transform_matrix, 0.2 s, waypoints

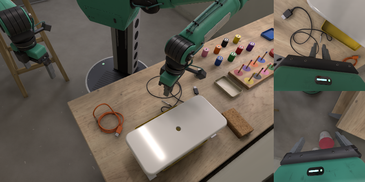R 629 14 126, 0 0 -100, 0 100 0, 110. L 469 488 74, 0 -1 -100, 98 -21 0, 19. Camera 956 550 664, -58 -23 -78, -41 91 3
right matrix: -1.000 0.000 -0.002 0.629 0.000 1.000 -0.002 0.014 0.002 -0.002 -1.000 0.126; gripper: 0.110
left matrix: 0.212 0.977 -0.002 0.469 0.977 -0.212 -0.008 0.488 -0.009 0.000 -1.000 0.074; gripper: 0.019

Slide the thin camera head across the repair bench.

right matrix: -1.000 0.000 -0.001 0.629 0.000 1.000 -0.001 0.015 0.001 -0.001 -1.000 0.126
left matrix: 0.213 0.977 -0.002 0.470 0.977 -0.213 -0.008 0.489 -0.008 0.000 -1.000 0.065; gripper: 0.016
